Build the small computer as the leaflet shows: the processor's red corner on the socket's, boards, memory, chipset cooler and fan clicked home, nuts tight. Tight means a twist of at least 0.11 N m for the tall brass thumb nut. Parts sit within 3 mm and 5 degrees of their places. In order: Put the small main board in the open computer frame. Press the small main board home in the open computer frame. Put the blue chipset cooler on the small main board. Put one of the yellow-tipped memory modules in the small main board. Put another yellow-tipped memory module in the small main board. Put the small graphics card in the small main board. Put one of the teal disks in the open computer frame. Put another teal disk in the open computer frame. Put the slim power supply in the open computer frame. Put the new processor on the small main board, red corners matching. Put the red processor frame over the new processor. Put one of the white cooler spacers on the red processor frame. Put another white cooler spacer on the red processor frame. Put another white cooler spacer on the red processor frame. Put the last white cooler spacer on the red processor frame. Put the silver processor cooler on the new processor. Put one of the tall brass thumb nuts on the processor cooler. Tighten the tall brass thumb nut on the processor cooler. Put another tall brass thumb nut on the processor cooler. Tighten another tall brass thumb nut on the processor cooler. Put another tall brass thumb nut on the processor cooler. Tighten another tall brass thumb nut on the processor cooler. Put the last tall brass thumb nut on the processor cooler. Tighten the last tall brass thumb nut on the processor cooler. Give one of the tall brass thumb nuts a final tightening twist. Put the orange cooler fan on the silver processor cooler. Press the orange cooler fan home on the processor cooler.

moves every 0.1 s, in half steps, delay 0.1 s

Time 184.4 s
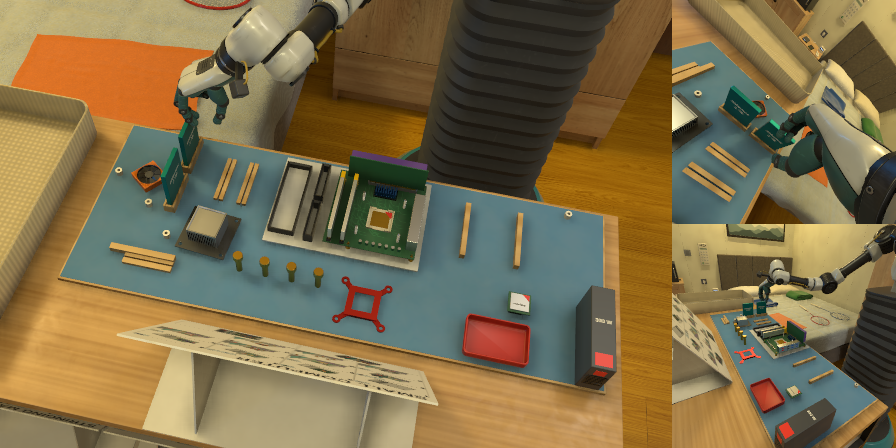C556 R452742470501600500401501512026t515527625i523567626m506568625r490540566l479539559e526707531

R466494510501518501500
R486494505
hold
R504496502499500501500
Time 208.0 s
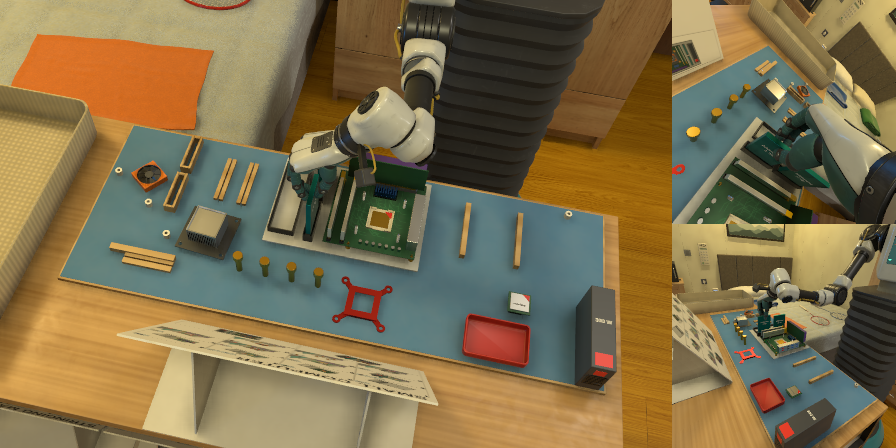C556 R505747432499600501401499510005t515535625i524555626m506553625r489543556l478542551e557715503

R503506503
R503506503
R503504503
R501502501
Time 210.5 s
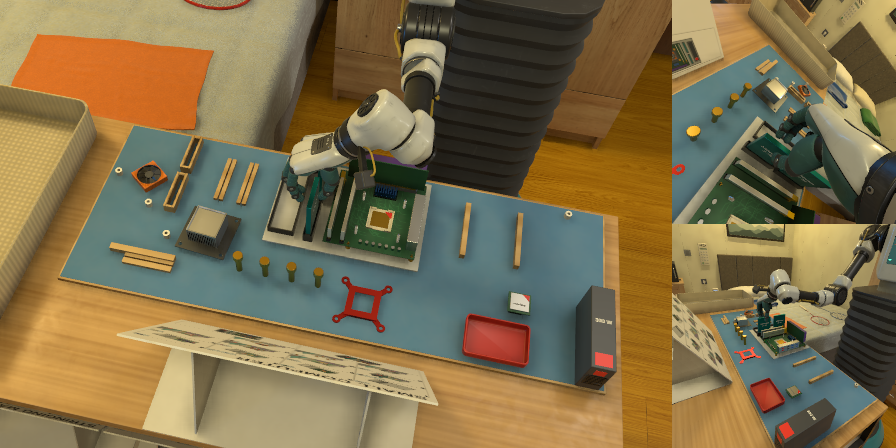C556 R505745432499600501401499510023t515528624i524565626m506565625r490541564l478540558e557715503

R503466503
R501474501r500499501
R503482500
hold
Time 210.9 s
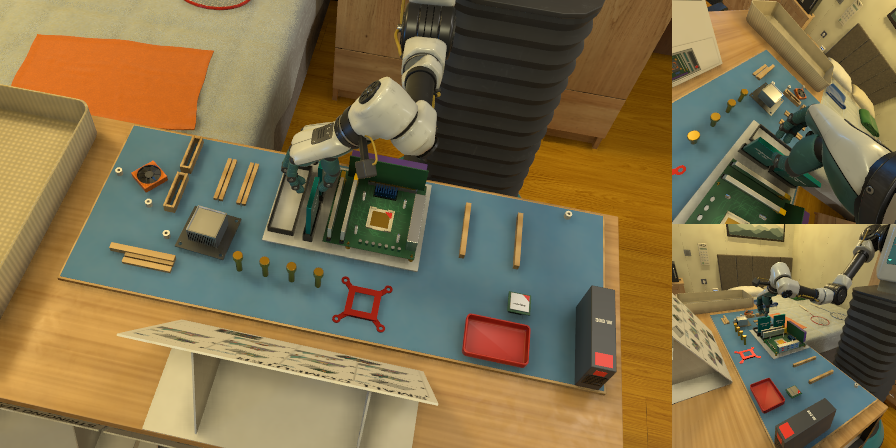C556 R505740432499600501401499510023t515528624i524565626m506565625r490540566l479540559e557714502

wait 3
Rl500499501
hold
hold
R507496496500484500500t500489500i499512500m500512500
R510496491500468500500t500484500i499517500m500517500
R513494488500460500500
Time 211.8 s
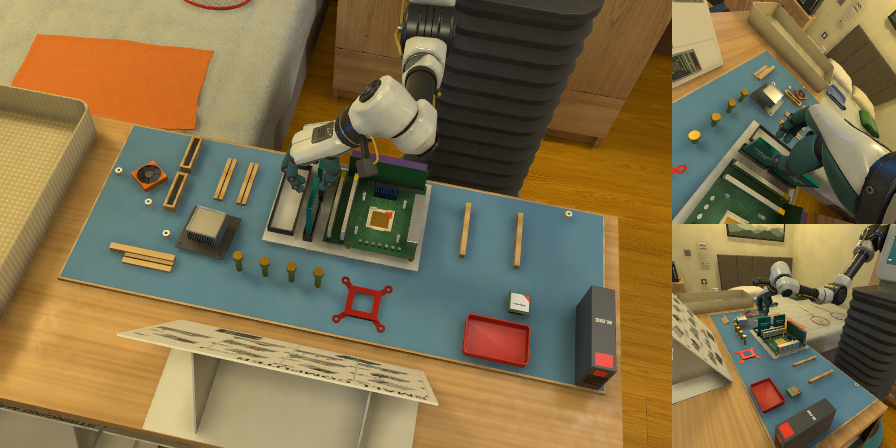C556 R506740431499600501400499503034t515523625i524572626m507572625r490540566l478539560e558715503

R515494486500458500500t500492500
R515496486500458500500
R513496488499460499500
R513496488497460500500
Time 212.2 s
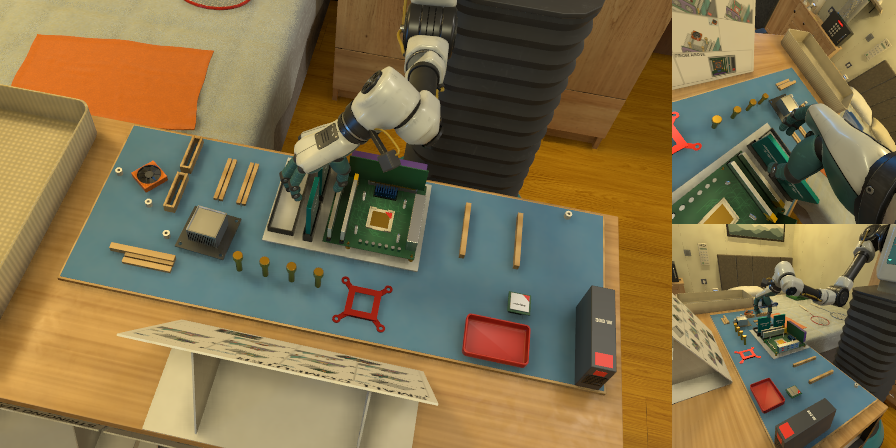C556 R508740428499600502404500474056t515511625i523582626m507582625r490540566l478539560e559718506

R513496488499460501500
R515496486500460500500
R515496486500460500500
R513496488500460500500
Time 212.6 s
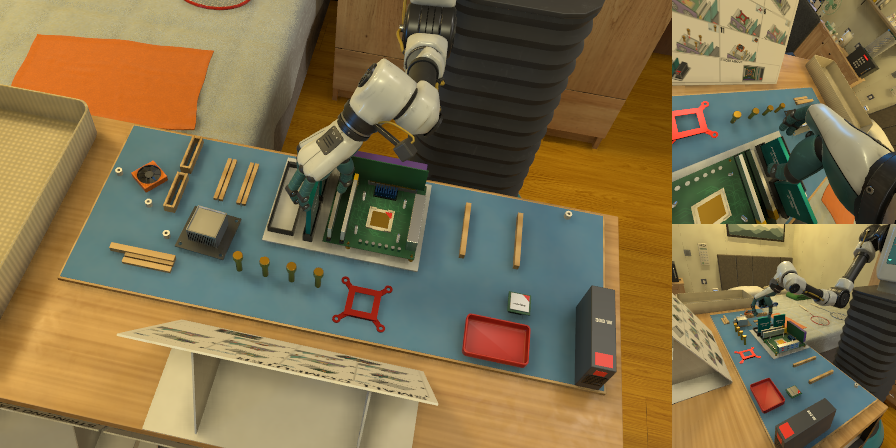C556 R511740425499600501415500447056t515511625i523582626m507582625r490540566l478539560e559719508

R515496489500460500500
R515494486499460499500
R515496486499460499500
R513496488497460500500
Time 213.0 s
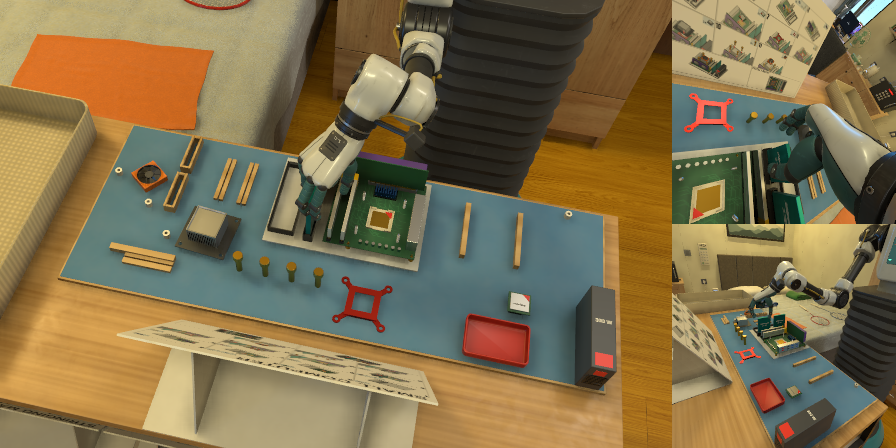C556 R514740422499600501436500423056t515511625i523582626m507582625r490540566l478539560e557720510

R515496489500460500500
R515496486500458500500
R515496486500460500500
R513496488499460499500
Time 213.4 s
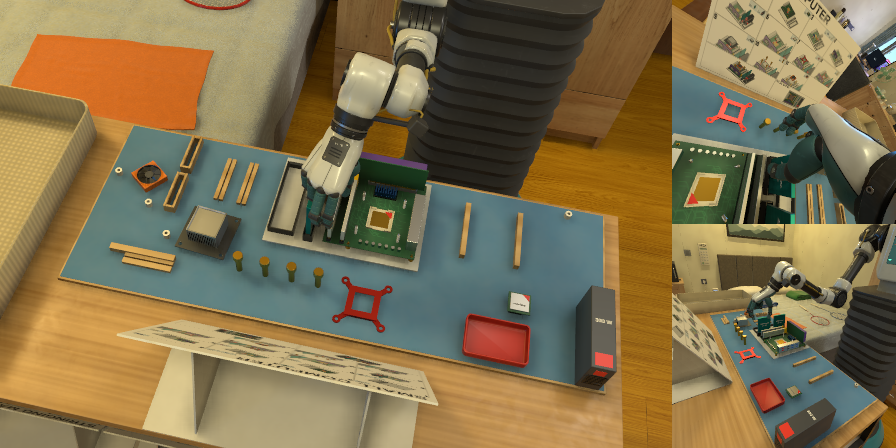C556 R516740419499600500458500409056t515511625i523582626m507582625r490540566l478539560e553720510

R513496488499460499500
R513496488500460500500
R515498486500460500500
R515496486499460499500
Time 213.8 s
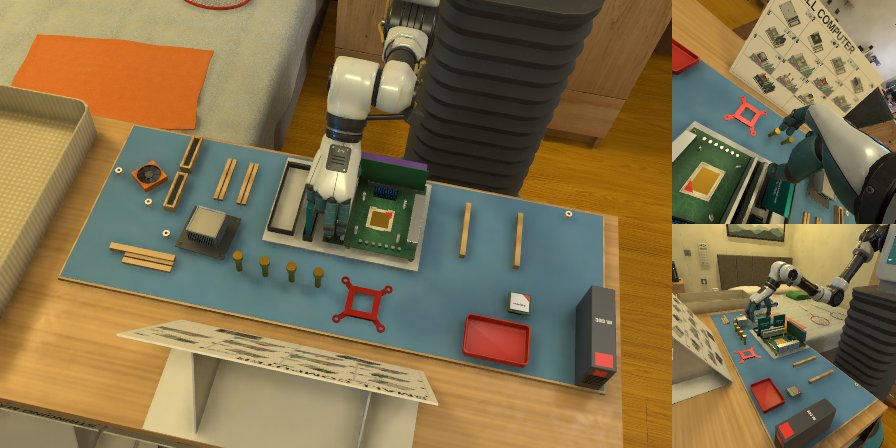C556 R518740416499600500485500401056t515511625i523582626m507582625r490540566l478539560e549718509

R513496488499460499500
R513496488500460500500
R513498488500460500500
R515498486500460500500
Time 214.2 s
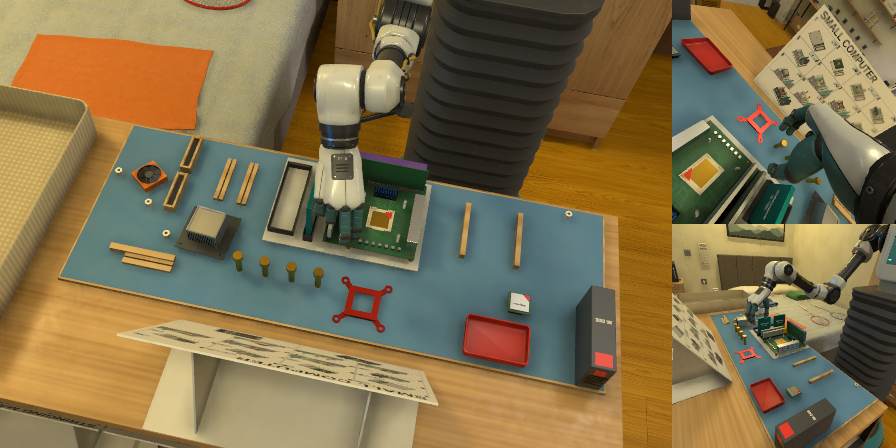C556 R521740413499600500514500401056t515511625i523582626m507582625r490540566l478539560e545715506

R516500488500460500500
R515498486499460499500
R513498488499460499500
R513498488500460500500
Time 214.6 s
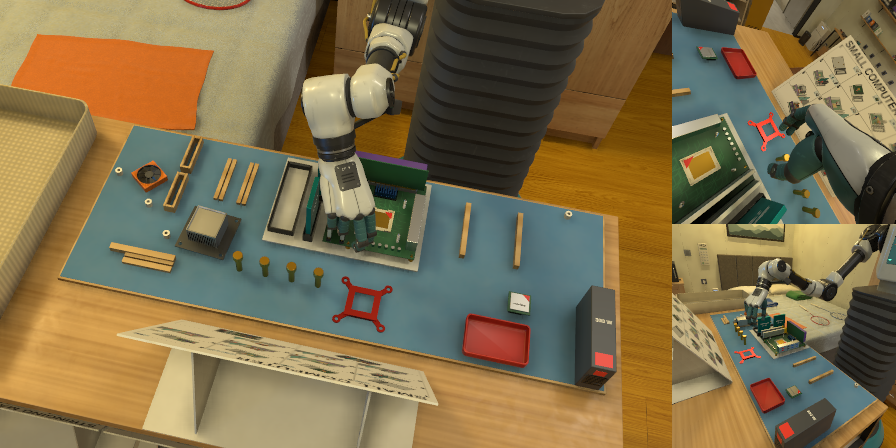C556 R523741410500600500542500409056t515511625i523582626m507582625r490540566l478539560e542710501

R515500486500460500500
R515502486500460500500
R515504489500462500500
R512504492500470500500
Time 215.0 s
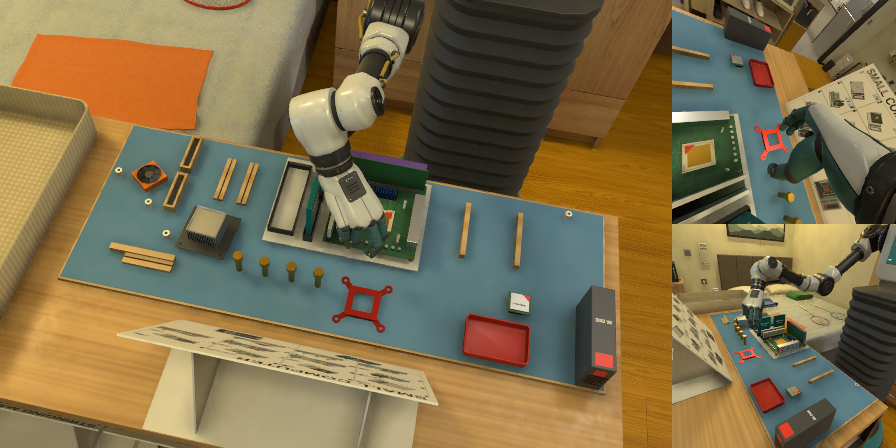C556 R526742408500600500566500425056t515511625i523582626m507582625r490540566l478539560e540702494

R509504495500480500500
R506502500
hold
R503498503500500500500
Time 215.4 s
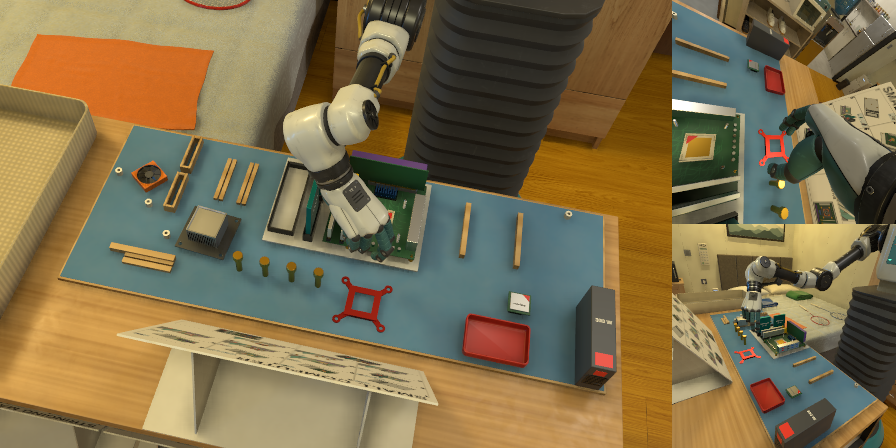C556 R527743406500600500575500434056t515511625i523582626m507582625r490540566l478539560e540699492

hold
hold
hold
B501501503
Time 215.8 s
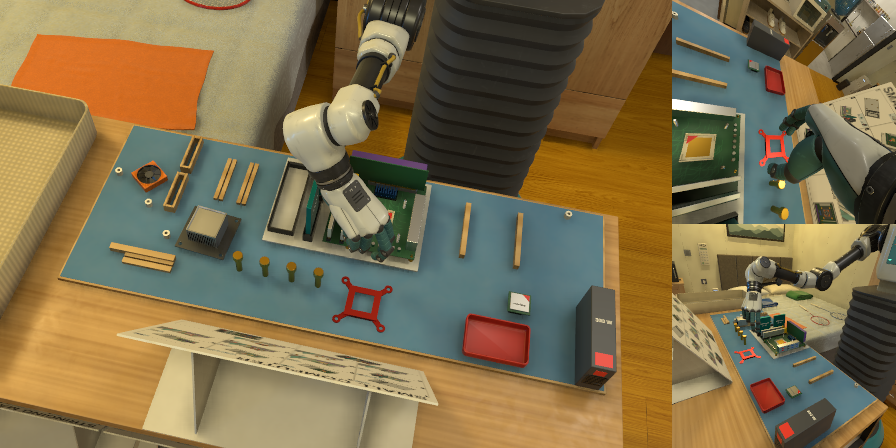C556 R527743406500600500575500434056t515511625i523582626m507582625r490540566l478539560e540699492

B502503513
B505506527
R506496500 B508509542
B510511553
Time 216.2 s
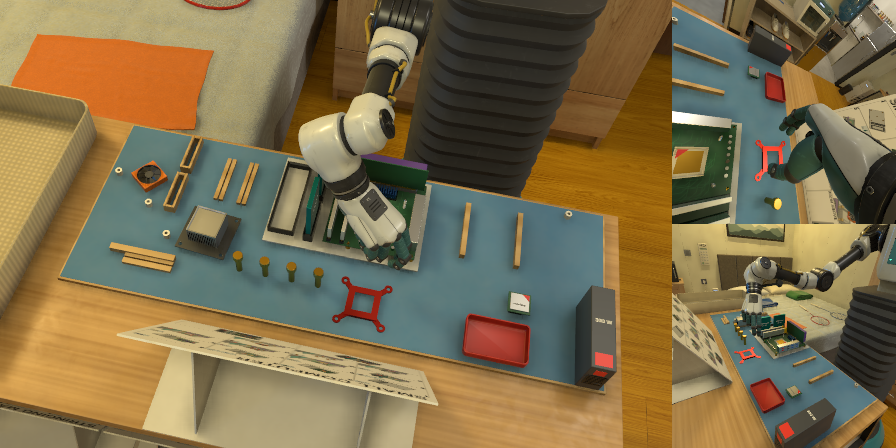C556 R540743399500600500580500439056t515511625i523582626m507582625r490540566l478539560e546698484

B511513562
B512515569
B513516573
B512516573
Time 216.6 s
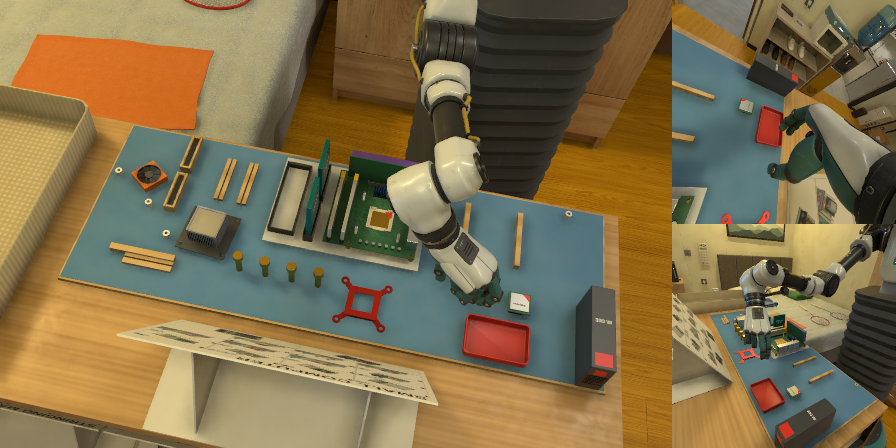C556 R577743381500600500590500457056t515511625i523582626m507582625r490540566l478539560e566699467

B512516570
B511514564
B510512557
B508510546
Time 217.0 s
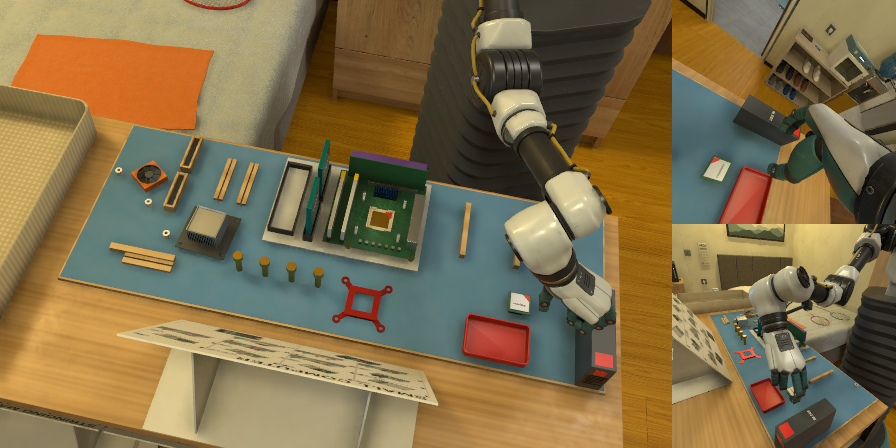C556 R616743373500600500597500475056t515511625i523582626m507582625r490540566l478539560e588699455

B506507531
B503503517
hold
hold
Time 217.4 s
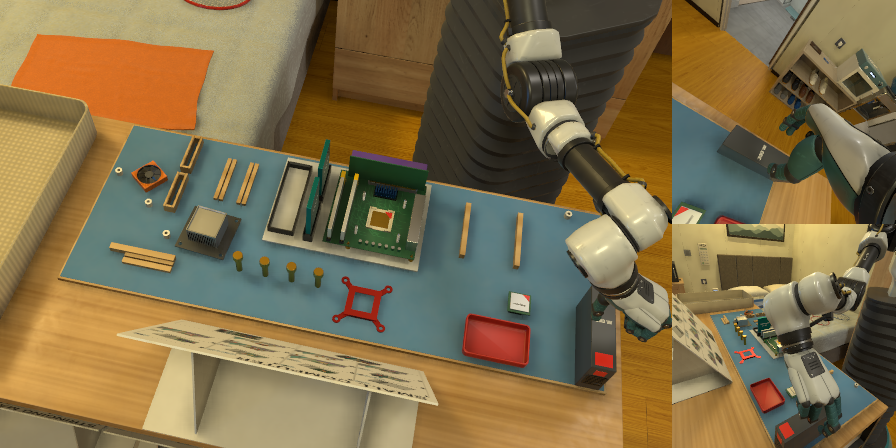C556 R628743372500600500598500481056t515511625i523582626m507582625r490540566l478539560e595699452

hold
hold
hold
hold
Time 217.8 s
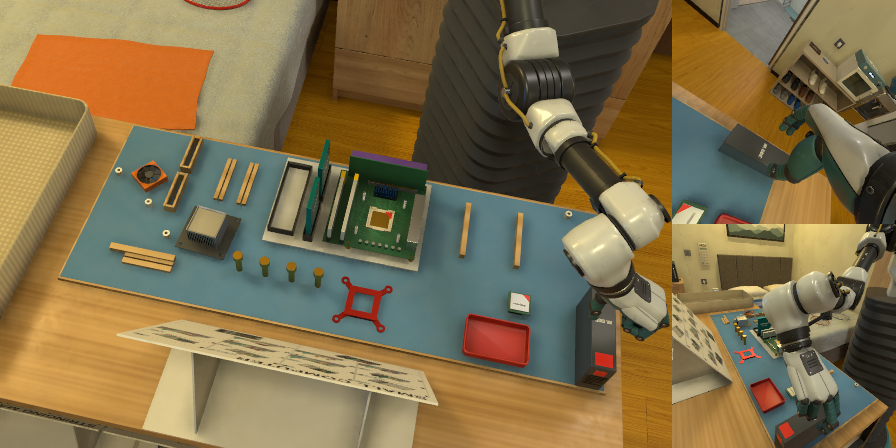C556 R627743372500600500598500481056t515511625i523582626m507582625r490540566l478539560e595699452

hold
hold
hold
R497508505
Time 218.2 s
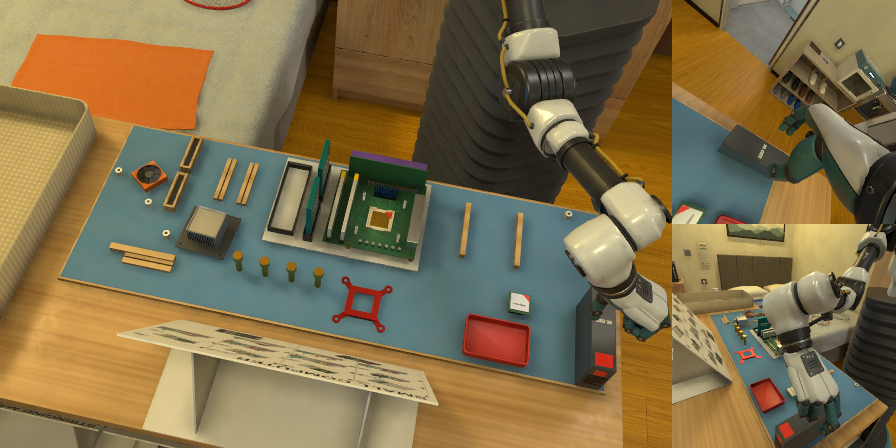C556 R627743372500600500598500481056t515511625i523582626m507582625r490540566l478539560e595699452

R495518505500502500500
R495518505
R498508502
hold
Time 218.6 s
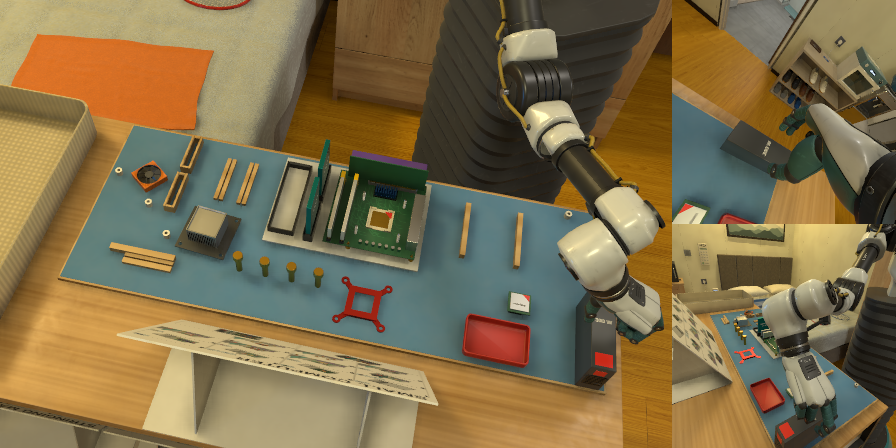C556 R626747372500600501598500480056t515511625i523582626m507582625r490540566l478539560e594700452

hold
hold
R501496504
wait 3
R497516507498500500500
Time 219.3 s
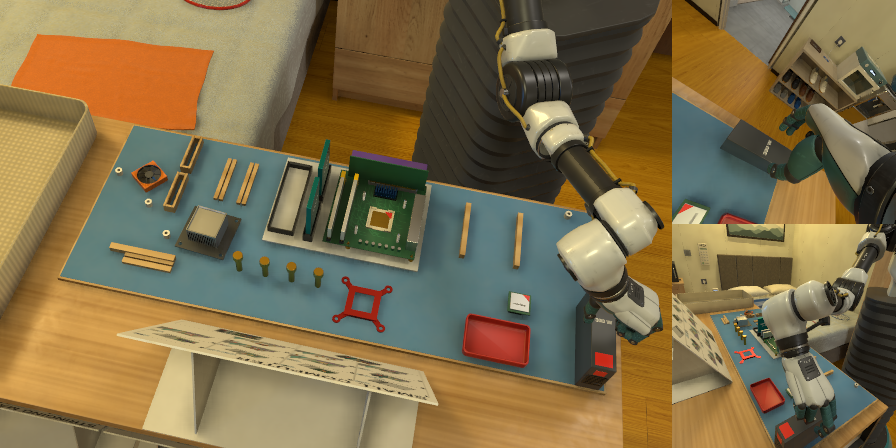C556 R626747372500600500598500480056t515511625i523582626m507582625r490540566l478539560e594700453

R494534511
R494538511
R499524504
R501514504
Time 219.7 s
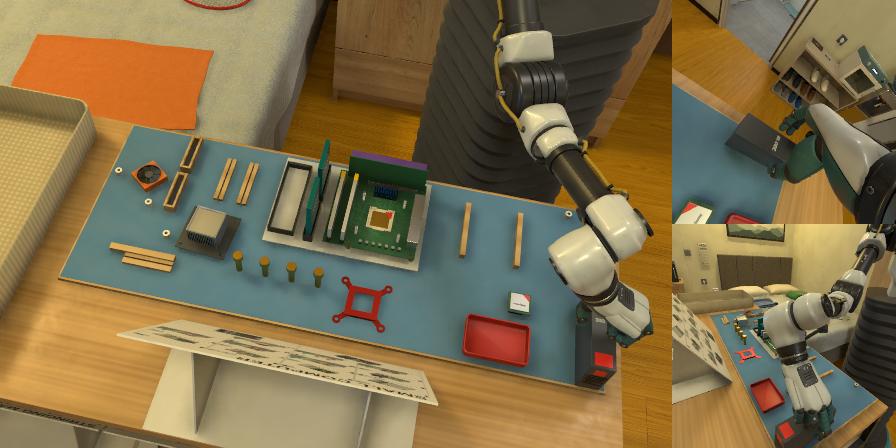C556 R625754373500600500598500480056t515511625i523582626m507582625r490540566l478539560e593702454

R503506503
hold
hold
R500496502
hold
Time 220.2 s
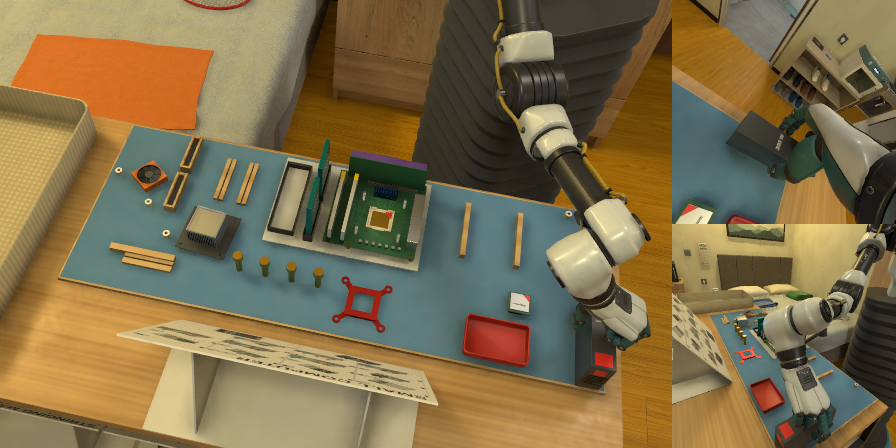C556 R625755373500600500598500480056t515511625i523582626m507582625r490540566l478539560e594702454

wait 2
Rt500507500i500496500m500495500
hold
Rt500507500i500495500m500495500
Rt500505500i500495500m500495500
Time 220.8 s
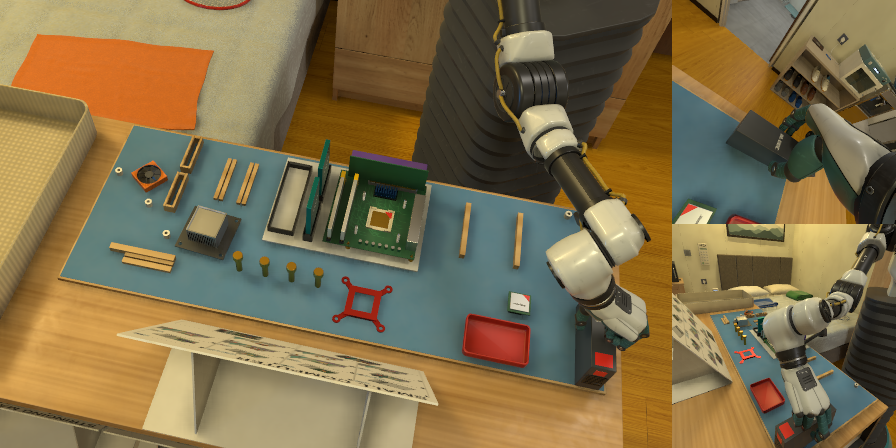C556 R625755373500600500598500480046t515517625i523579626m506578625r490540566l478539560e594702454

Rt500504500i500494500m500495500
Rt500504500i500494500m500495500
Rt500505500i500494500m500498500
Rt500505499i500497499m500497499
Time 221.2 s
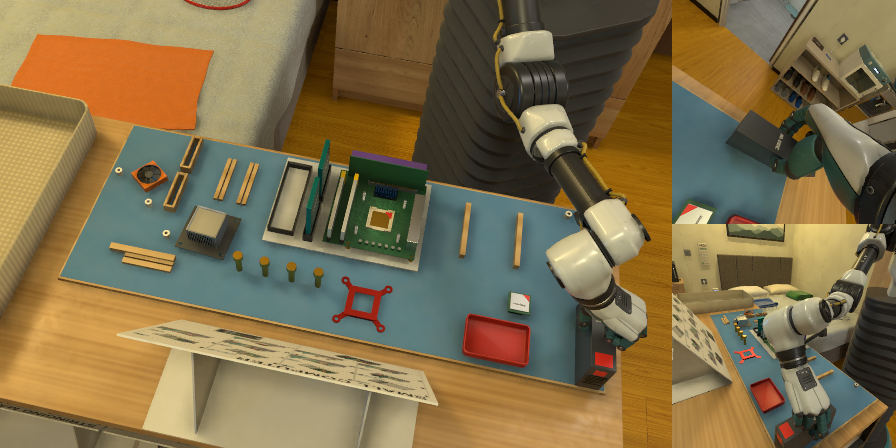C556 R625755373500600500598500480037t515521625i524573626m506573626r490540566l478539560e594702454

Rt501517496i499492498m500492498r500500498l501501498
Rt502528491i499486496m499487495r500500497
R501490504t503531490i499484496m499485495l501501497
R501478504t503531489i498482495m499484494r500500497
R501474504r500500497l501500498
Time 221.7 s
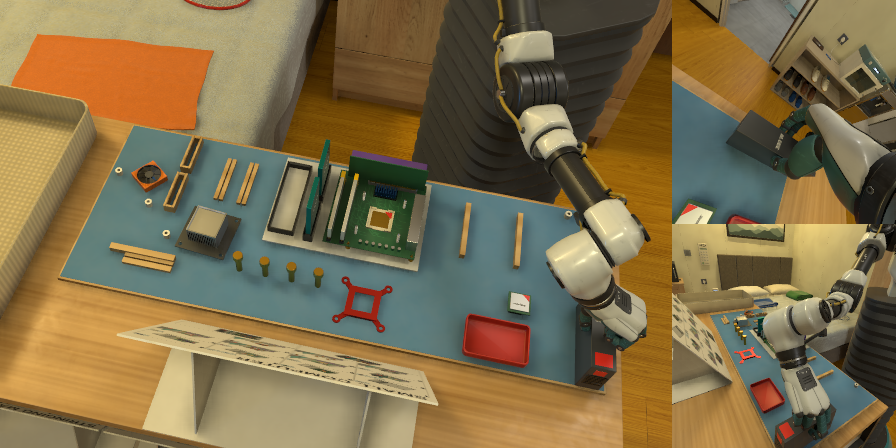C556 R625755373500600500598500480034t515523624i524572625m506572625r490540564l479540557e593702454

R502476502r500500497l500500498
Rr500500497l500500498
R503484503
Rr500501497l500501498
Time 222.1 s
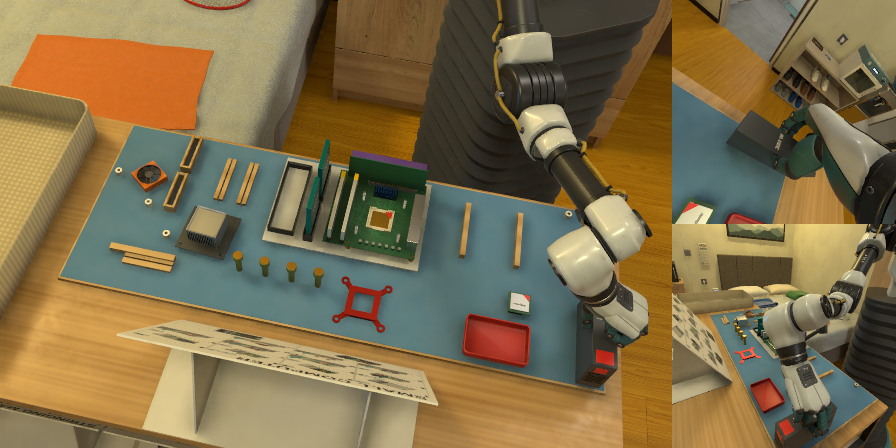C556 R625753373500600500598500480034t515523624i523572625m506572625r490540560l479540555e593702454

hold
hold
Rr500501498l500501498
hold
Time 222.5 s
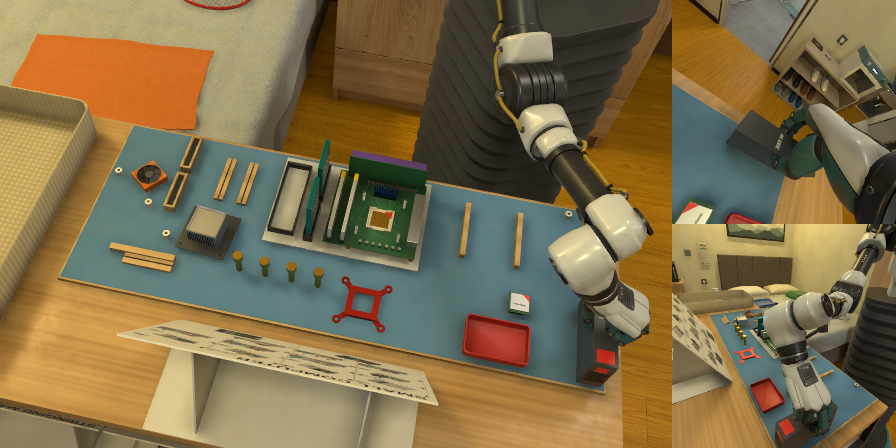C556 R625752373500600500598500480034t515523624i523572625m506572625r490541558l478541553e593702454

R503490503
Rr500501499
hold
hold
R483482506500512500500
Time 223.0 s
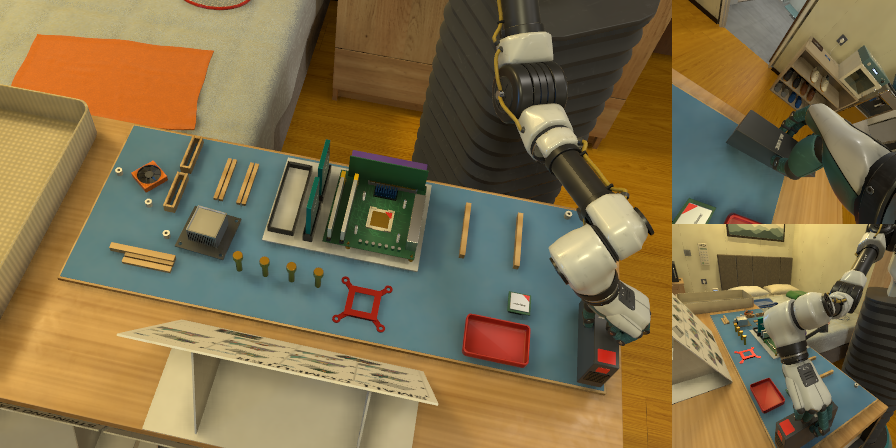C556 R625752373500600500598500480034t515523624i523572625m506572625r490542556l478542551e593702454

R461474508500524500500
R443472512500534500500
R439474513500538500500
R439478513500540500500
